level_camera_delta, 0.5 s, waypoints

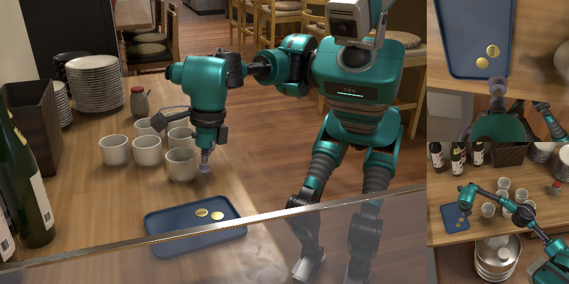R -34 385 613, -10 99 -9, -57 2 82, 40. Camera 480, -2 47 88, 100 4 0

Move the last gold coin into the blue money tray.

R517471534500500500500
